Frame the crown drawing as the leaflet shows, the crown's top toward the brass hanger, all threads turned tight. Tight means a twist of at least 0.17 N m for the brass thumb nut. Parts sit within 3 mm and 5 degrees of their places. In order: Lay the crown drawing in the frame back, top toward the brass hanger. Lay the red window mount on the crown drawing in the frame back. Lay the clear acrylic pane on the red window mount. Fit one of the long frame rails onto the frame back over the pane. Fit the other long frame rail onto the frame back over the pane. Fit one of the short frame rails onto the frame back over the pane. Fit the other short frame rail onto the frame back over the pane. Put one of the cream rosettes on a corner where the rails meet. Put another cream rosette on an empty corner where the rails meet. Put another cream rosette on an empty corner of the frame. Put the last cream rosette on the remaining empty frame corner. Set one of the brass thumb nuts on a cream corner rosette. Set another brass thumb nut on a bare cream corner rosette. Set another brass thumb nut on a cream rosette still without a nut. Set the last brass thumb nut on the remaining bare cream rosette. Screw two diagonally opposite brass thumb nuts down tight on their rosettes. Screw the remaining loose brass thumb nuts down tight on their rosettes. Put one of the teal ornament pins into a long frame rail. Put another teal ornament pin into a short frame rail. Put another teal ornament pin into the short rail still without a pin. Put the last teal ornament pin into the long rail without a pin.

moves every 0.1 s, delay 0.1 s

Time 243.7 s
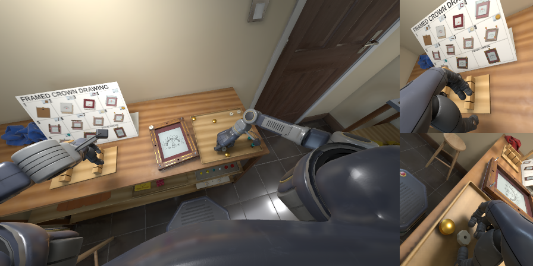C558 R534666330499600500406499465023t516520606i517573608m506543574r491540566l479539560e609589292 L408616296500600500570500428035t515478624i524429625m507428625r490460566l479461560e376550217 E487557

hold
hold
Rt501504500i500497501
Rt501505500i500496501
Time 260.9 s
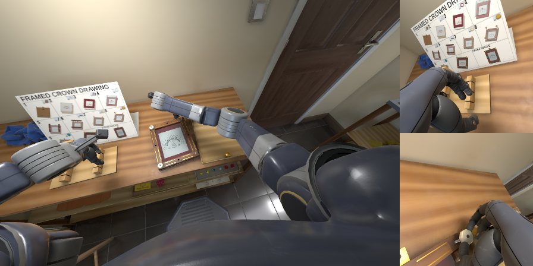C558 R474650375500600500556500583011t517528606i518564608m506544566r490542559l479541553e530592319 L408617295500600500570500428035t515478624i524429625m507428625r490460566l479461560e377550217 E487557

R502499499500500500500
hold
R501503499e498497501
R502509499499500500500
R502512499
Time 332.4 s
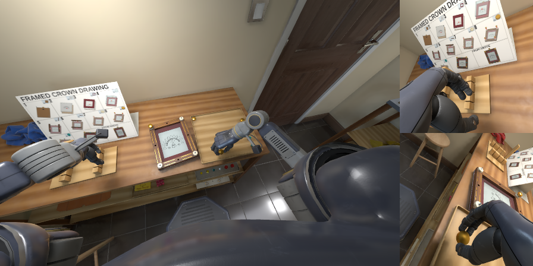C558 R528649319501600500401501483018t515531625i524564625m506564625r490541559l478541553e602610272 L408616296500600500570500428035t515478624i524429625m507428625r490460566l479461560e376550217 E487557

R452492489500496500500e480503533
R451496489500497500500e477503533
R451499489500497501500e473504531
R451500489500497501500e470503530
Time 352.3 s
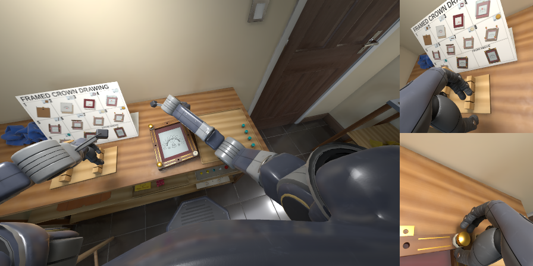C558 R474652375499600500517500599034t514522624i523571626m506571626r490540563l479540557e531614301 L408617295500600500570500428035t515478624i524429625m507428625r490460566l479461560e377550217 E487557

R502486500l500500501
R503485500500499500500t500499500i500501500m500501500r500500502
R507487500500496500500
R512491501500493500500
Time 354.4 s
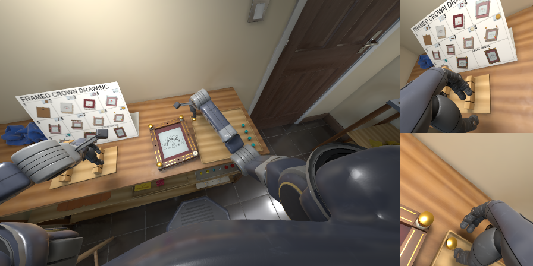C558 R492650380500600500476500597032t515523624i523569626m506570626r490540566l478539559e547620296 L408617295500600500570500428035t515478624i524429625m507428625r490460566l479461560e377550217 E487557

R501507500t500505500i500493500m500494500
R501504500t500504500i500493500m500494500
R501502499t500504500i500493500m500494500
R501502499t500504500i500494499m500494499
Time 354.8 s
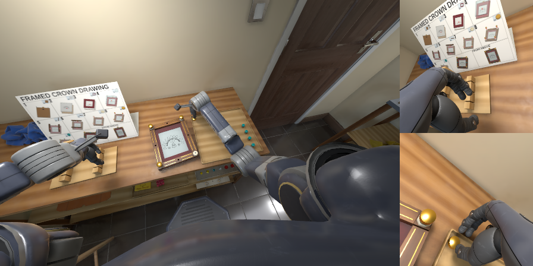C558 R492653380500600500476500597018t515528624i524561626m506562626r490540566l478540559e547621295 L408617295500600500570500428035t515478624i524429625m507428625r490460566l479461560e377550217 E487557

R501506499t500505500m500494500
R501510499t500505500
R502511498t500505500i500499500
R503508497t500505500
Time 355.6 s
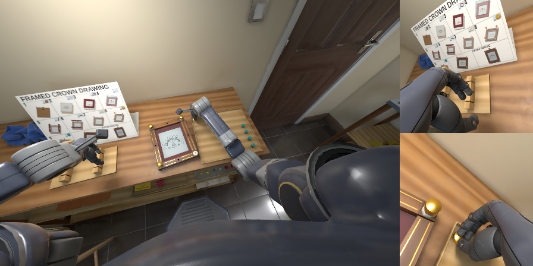C558 R493658378500600500476500597001t515538624i524555625m506554625r490540565l479540559e548623292 L408617295500600500570500428035t515478624i524429625m507428625r490460566l479461560e377550217 E487557

R504490495t500485500i500514500m500515500
R502482498t500483500i500518500m500517501
R501477499i500513500
R501476500
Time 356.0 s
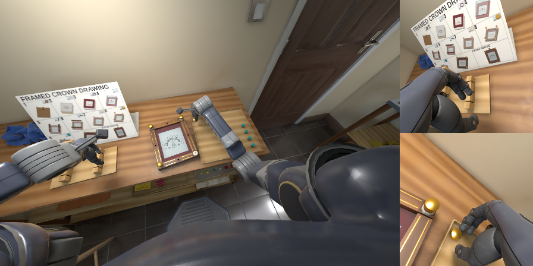C558 R495653376500600500476500597030t515525624i524569625m506569625r490540566l479539559e549623291 L408617295500600500570500428035t515478624i524429625m507428625r490460566l479461560e376550217 E487557

R500481500m500502500
R501489499
R501494499
hold
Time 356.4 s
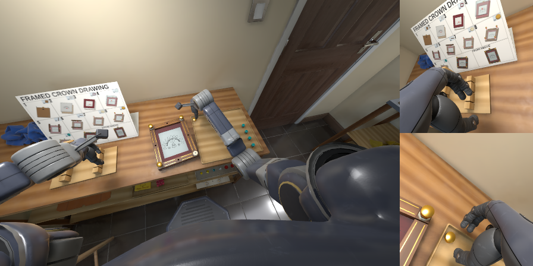C558 R495647376500600500476500597037t515521624i524573625m507573626r490540566l479539559e548622293 L408617295500600500570500428035t515478624i524429625m507428625r490460566l479461560e377550217 E487557

hold
hold
R501496500
R501493500
R501500499
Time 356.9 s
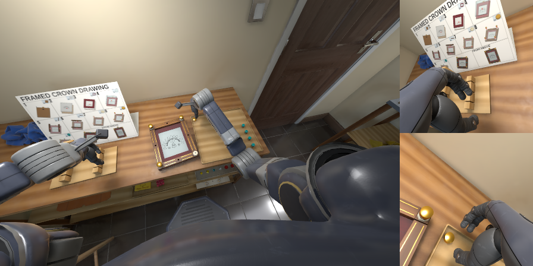C558 R495645376500600500476500597037t515521624i524573625m507573625r490540566l479539559e548622294 L408617295500600500570500428035t515478624i524429625m507428625r490460566l479461560e377550217 E487557

R501510499
R501513499
R501510499
R501506499
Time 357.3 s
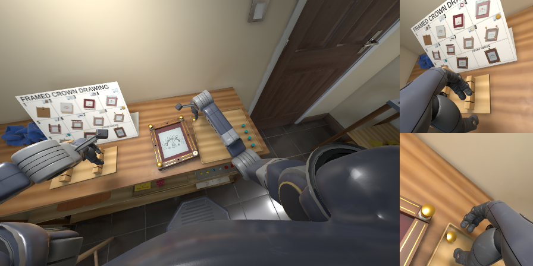C558 R495649376500600500476500597037t515521624i524573625m507573625r490540566l479539559e548622293 L408617295500600500570500428035t515478624i524429625m507428625r490460566l479461560e377550217 E487557

hold
hold
hold
R501492500
R500485501
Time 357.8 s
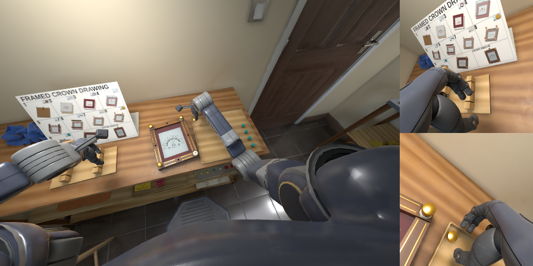C558 R495650376500600500476500597037t515521624i524573625m507573625r490540566l479539559e548623292 L408617295500600500570500428035t515478624i524429625m507428625r490460566l479461560e377550217 E487557

R498485503
R497490505
R498501504
R498511503
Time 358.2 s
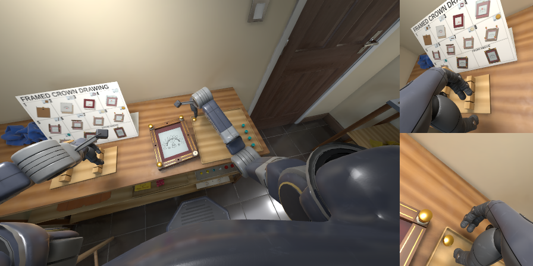C558 R494645377500600500476500597037t515521624i524573625m507573625r490540566l479539559e547621295 L408617295500600500570500428035t515478624i524429625m507428625r490460566l479461560e377550217 E487557

R499513501
R501510500
hold
hold
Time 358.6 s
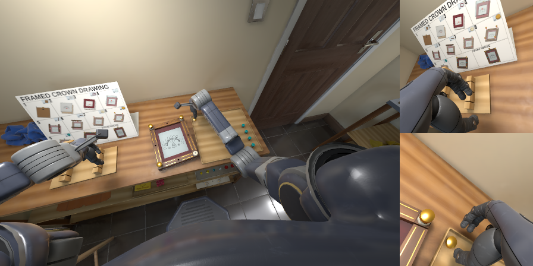C558 R493650378500600500476500597037t515521624i524573625m507573625r490540566l479539559e547621295 L408617295500600500570500428035t515478624i524429625m507428625r490460566l479461560e377550217 E487557

hold
R500504500t500505500i500495500m500495500
R500508501
R501509501m500495500
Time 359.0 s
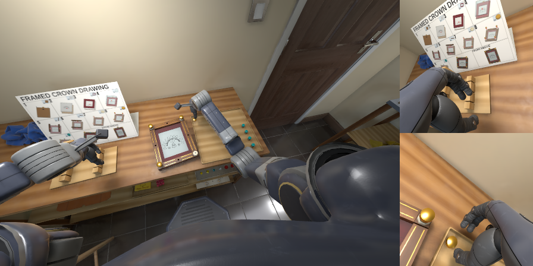C558 R493650379500600500476500597036t515521624i524572625m506572626r490540566l479539559e547621294 L408617295500600500570500428035t515478624i524429625m507428625r490460566l479461560e377550217 E487557

R501505500501499500500t500504500i500495500m500494500
R501502500t500503500i500495500m500494500
R501501499t500503500i500495500m500494500
R501506499t500503500i500495500m500494500
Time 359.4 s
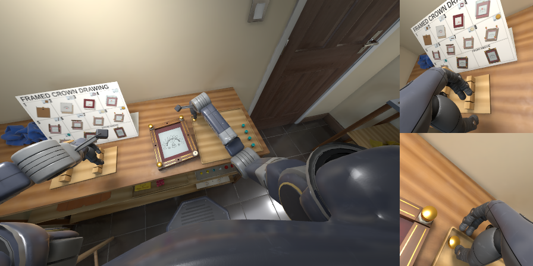C558 R493653379500600500475500597023t515527624i524565625m506564626r490540566l479539559e547622294 L408617295500600500570500428035t515478624i524429625m507428625r490460566l479461560e377550217 E487557

R501511499t500504500i500495500m500494500
R501511499i500495500m500494500
R502508497t499504500i500495500
R504504494t499504500i500496500
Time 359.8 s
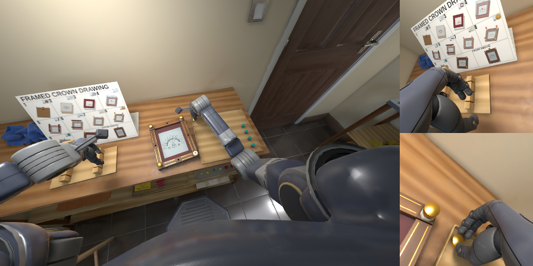C558 R493657379500600500475500597013t516531624i524559625m506557626r490540566l479539559e547622293 L408617295500600500570500428035t515478624i524429625m507428625r490460566l479461560e377550217 E487557

R506501491t500504500
R506500490t500504500
R506498491t500498500i500506500m500507500
R504491495t500488500i500516500m500515500
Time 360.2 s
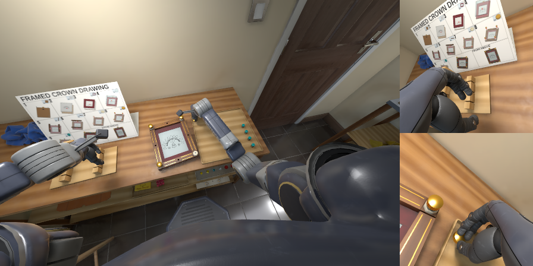C558 R494658376500600501475499597006t515535624i524556626m506555626r490540566l479539559e548624290 L408617295500600500570500428035t515478624i524429625m507428625r490460566l479461560e377550217 E487557

R502483499t500485500i500518500m500517500e503497506
R501477500i500512500
R501476499
R501481498
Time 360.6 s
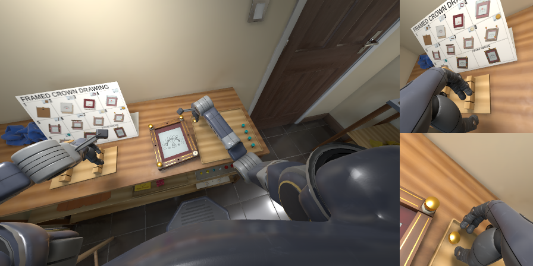C558 R495652375500600501475499597035t515522624i524573626m507572626r490540566l479539559e549624291 L408617295500600500570500428035t515478624i524429625m507428625r490460566l479461560e377550217 E487557

R501487499
hold
hold
R501499499
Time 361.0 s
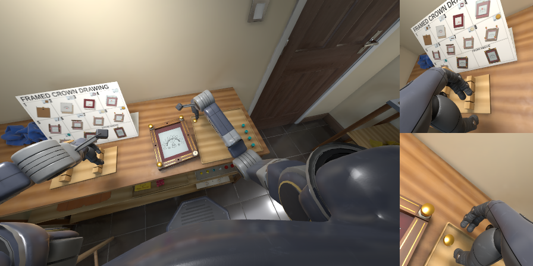C558 R495646375500600501475499597038t515520624i524573626m507573626r490540566l479539559e549623292 L408617295500600500570500428035t515478624i524429625m507428625r490460566l479461560e377550217 E487557

hold
hold
R501496499
R501493499
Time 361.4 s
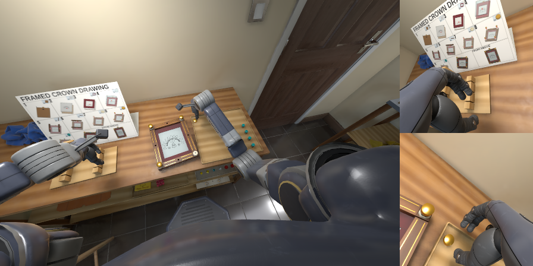C558 R495646375500600500475500597038t515520624i524573626m507573626r490540566l479539559e549623292 L408617295500600500570500428035t515478624i524429625m507428625r490460566l479461560e377550217 E487557

R500500500
R501510500
R501513499
R501511499
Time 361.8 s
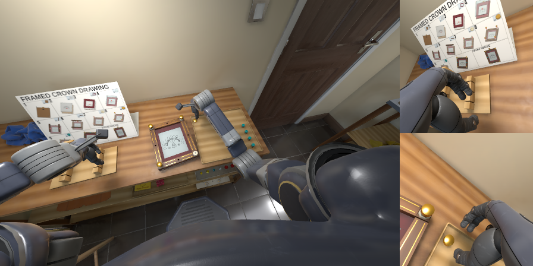C558 R495646375500600500475500597038t515520624i524573626m507573626r490540566l479539559e549623292 L408617295500600500570500428035t515478624i524429625m507428625r490460566l479461560e377550217 E487557

R501506499
hold
hold
R499505502
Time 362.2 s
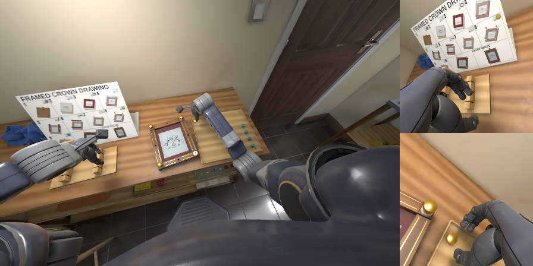C558 R495650375500600500475500597038t515520624i524573626m507573626r490540566l479539559e549623291 L408617295500600500570500428035t515478624i524429625m507428625r490460566l479461560e377550217 E487557

R498512504499501500500
R498516504
R499516503
R500516501
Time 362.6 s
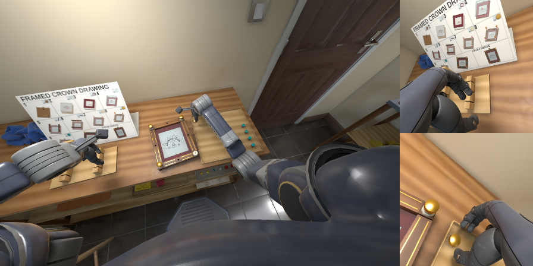C558 R494655376500600499476501597038t515520624i524573626m507573626r490540566l479539559e548623292 L408617295500600500570500428035t515478624i524429625m507428625r490460566l479461560e377550217 E487557

R501515500501500501500
R501511499
R501507499
R501504499500500500500
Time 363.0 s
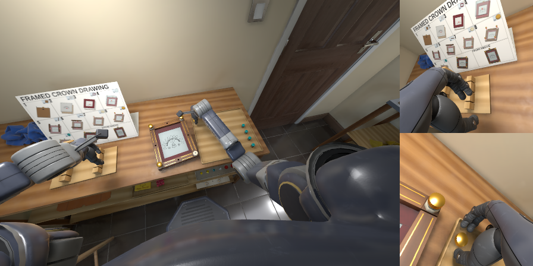C558 R494661377500600500476500597038t515520624i524573626m507573626r490540566l479539559e549624290 L408617295500600500570500428035t515478624i524429625m507428625r490460566l479461560e377550217 E487557

R501503499
hold
Rt500504500i500495500m500497500
Rt500505500i500494500m500496500
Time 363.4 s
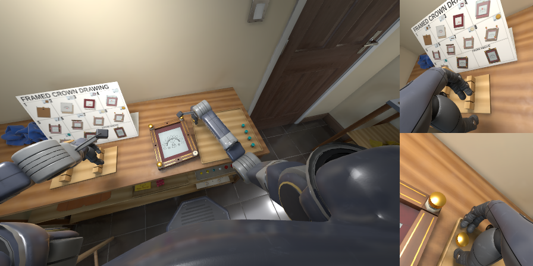C558 R494661377500600501476499597037t515520624i524573626m506571625r490540566l479539559e548624290 L408617296500600500570500428035t515478624i524429625m507428625r490460566l479461560e376550217 E487557

Rt500505500
Rt500504500i500494500m500496501
Rt500504500i500494500m500496501
Rt500504500i500494500m500496500
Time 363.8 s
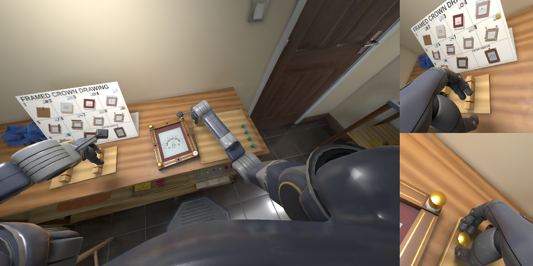C558 R494662377500600500476500597025t515526624i524566626m506566625r490540566l479539559e548624290 L408617295500600500570500428035t515478624i524429625m507428625r490460566l479461560e377550217 E487557

Rt500504500i500494500m500494500
Rt500501500i500494500m500494500
Rt500502499i499498499m500499499
Rt501508498i499498498m500499498r500500498l500500498
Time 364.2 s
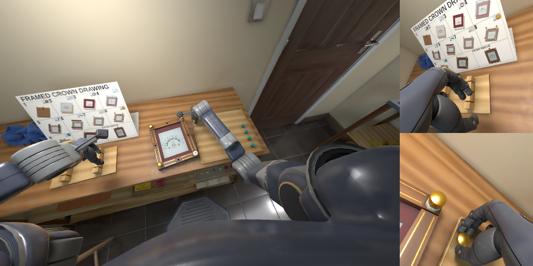C558 R494662377500600500476500597019t515527625i524560626m506561626r490540566l479539559e548624290 L408617295500600500570500428035t515478624i524429625m507428625r490460566l479461560e376550217 E487557

Ri499499499r500500497
Rt501509498i499497499m500497499l500500497
Ri499496499r500500497
Rt500506499i499495499r500500497l500500498
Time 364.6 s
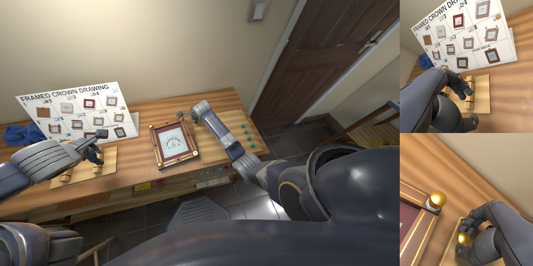C558 R494662377500600500476500597018t515529624i524562626m506563625r490540563l479540557e548624290 L408617295500600500570500428035t515478624i524429625m507428625r490460566l479461560e377550217 E487557

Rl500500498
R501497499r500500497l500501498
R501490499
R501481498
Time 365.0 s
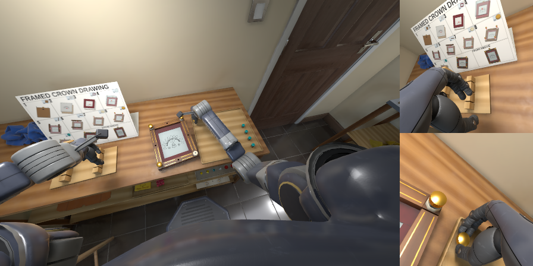C558 R494661376500600500476500597018t515528624i524561626m506562625r490540560l479540554e548624290 L408617295500600500570500428035t515478624i524429625m507428625r490460566l479461560e377550217 E487557

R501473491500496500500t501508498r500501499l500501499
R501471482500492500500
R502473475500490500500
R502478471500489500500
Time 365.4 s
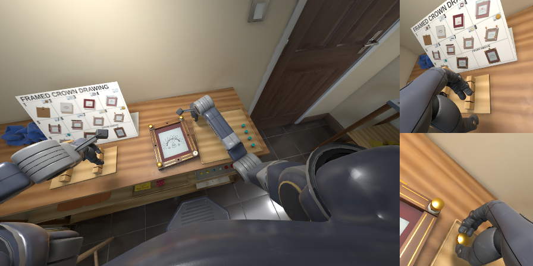C558 R494650371500600500469500595018t515528624i524561626m506562625r490541559l478541553e549624289 L408617295500600500570500428035t515478624i524429625m507428625r490460566l479461560e377550217 E487557

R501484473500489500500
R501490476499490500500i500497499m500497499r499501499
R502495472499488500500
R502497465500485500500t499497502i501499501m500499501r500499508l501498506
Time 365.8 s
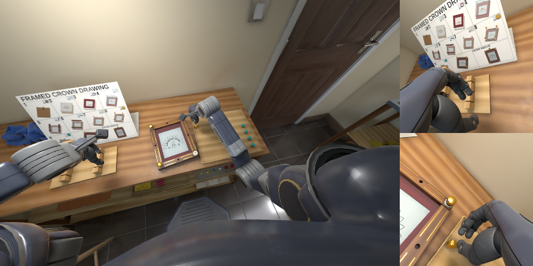C558 R495644360500600500454500589007t516536623i523556624m506559624r490542558l478541553e551627284 L408617295500600500570500428035t515478624i524429625m507428625r490460566l479461560e376550217 E487557

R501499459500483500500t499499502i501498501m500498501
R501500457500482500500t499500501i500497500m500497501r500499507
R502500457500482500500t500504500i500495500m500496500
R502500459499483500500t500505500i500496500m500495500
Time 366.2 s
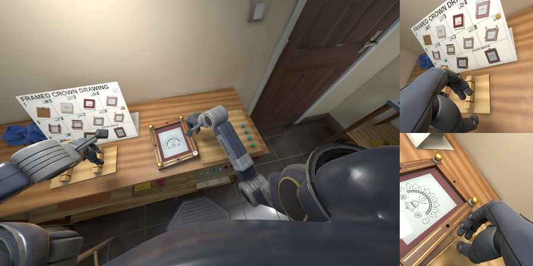C558 R495644343500600501433499574006t515535624i524554625m506556625r490540566l479539559e554630272 L408617296500600500570500428035t515478624i524429625m507428625r490460566l479461560e376550217 E487557

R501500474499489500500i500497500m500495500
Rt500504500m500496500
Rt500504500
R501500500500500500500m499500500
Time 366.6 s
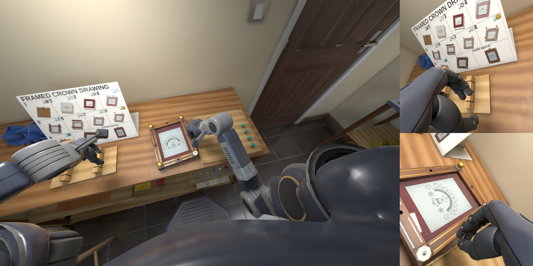C558 R495644334500600500423500564000t515539624i524551625m506551625r490540566l479539559e554632264 L408617296500600500570500428035t515478624i524429625m507428625r490460566l479461560e376550217 E487557

R501499499t500499500i500503500m500504500
R501497498t500490501i501512502m500512501
Rt500482500i501518500m500519500
Rt500482500i500516500m500518500
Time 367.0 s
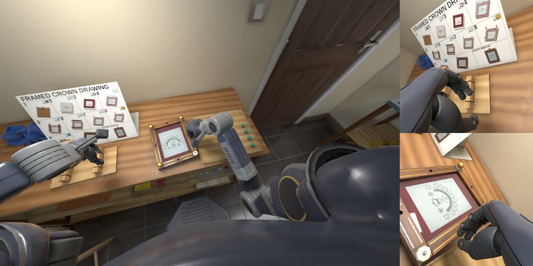C558 R495644334500600500423500564001t515539625i524554626m506555625r490540566l479539559e554632264 L408617296500600500570500428035t515478624i524429625m507428625r490460566l479461560e376550217 E487557

R501500500i499512499
hold
hold
hold
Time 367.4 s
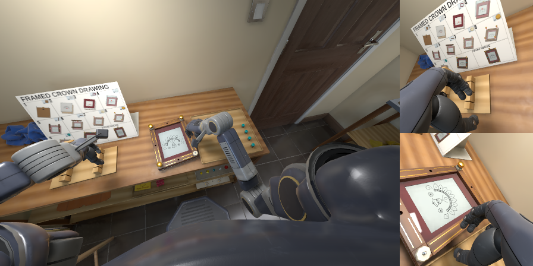C558 R495643334500600500423500564036t515521625i524572626m506573625r490540566l479539559e554632264 L408617296500600500570500428035t515478624i524429625m507428625r490460566l479461560e376550217 E487557

R502499508500503500500
R502499518500506500500
R503500530500509500500
R503500540500511500500
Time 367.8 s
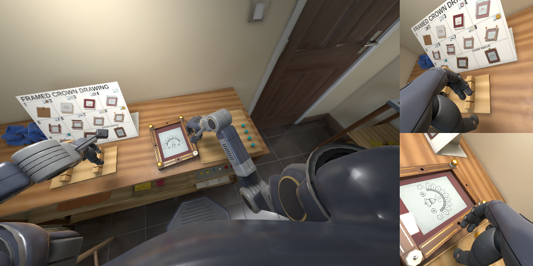C558 R496643339500600500427500569037t515520625i524573626m506573625r490540566l479539559e554631268 L408617296500600500570500428035t515478624i524429625m507428625r490460566l479461560e376550217 E487557

R503499545500513501500
R504499546500514501500
R504499543501514500500
R503499538501512500500
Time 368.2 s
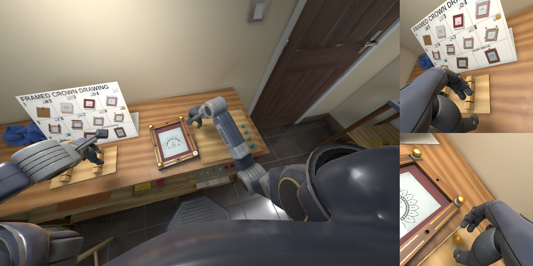C558 R497643359500600499442500582037t515520625i524573626m506573625r490540566l479539559e553628281 L408617296500600500570500428035t515478624i524429625m507428625r490460566l479461560e376550217 E487557

R502499531501510500500
R503499525501508500500
R502499516501505500500
R502499509500503500500
